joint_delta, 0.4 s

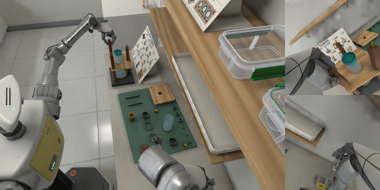R joints 92 58 -47 87 -107 96 -135, 658 -170 529, 0 0 -100, 100 0 0, 104, tips 9 -10 133, 25 112 135, 7 113 135, -11 113 131. L joints -31 71 60 79 86 -80 -24, 282 870 302, 4 -1 -100, -98 -18 -3, 17, tips 16 -34 134, 26 -67 135, 7 -67 135, -11 -47 60. Torso joints 796. Base. Camera 510 -342 1200, 1 62 -78, 100 -1 0

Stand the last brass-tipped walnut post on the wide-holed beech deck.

L501490496506492511508485t502481494i498510497m499510496r500501500 B500500500
